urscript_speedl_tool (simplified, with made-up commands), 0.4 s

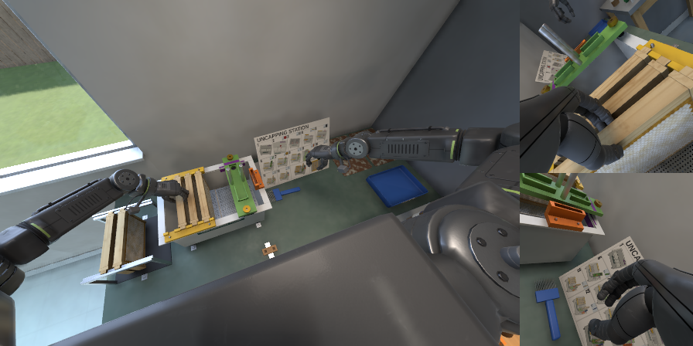R 218 568 397, 0 100 0, -81 0 58, 24, tips 13 21 104, 20 57 105, 5 57 105, -9 34 56, -18 33 50. L -312 626 275, 1 100 0, -94 1 -34, 21, tips 12 -23 105, 20 -57 105, 5 -57 105, -9 -36 47, -18 -35 43. Base. Head -19 57. Camera 864, 0 84 54, 100 0 0

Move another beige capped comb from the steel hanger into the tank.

right: speedl(in_tool([0.001, 0.000, 0.000, 0.00, 0.00, 0.00]), a=5)
right: rq_move(181)
right: set_thumb([0.000, 0.000, 0.000])
right: set_index([0.000, 0.000, 0.000])
right: set_middle([0.000, 0.000, 0.000])
right: set_ring([0.000, 0.000, 0.000])
right: set_little([0.000, 0.000, 0.000])
left: speedl(in_tool([-0.001, -0.006, 0.001, 0.00, 0.00, 0.00]), a=5)
left: rq_move(235)
left: set_thumb([0.004, -0.001, -0.002])
left: set_index([0.000, 0.000, 0.000])
left: set_middle([0.000, 0.000, 0.000])
left: set_ring([0.000, 0.000, 0.000])
left: set_little([0.000, 0.000, 0.000])
set_base([0.000, 0.000, 0.000])
set_head([0.00, 0.00])
